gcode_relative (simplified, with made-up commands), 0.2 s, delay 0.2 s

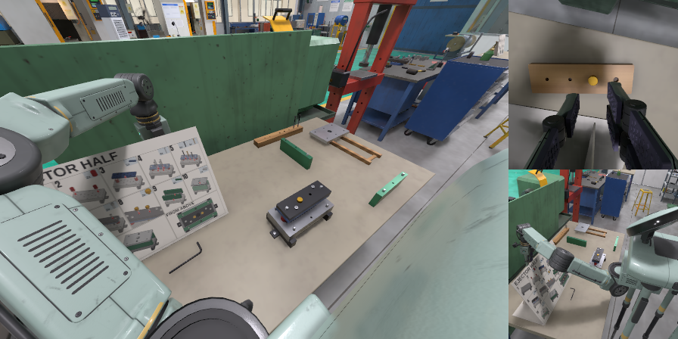R 814 -63 114, 0 0 -100, 17 -99 0, 29. Base. Camera 224 -48 505, 61 -42 -67, -57 -82 0

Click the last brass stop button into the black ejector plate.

G91 G1 X0.1 Y0.0 Z-10.0
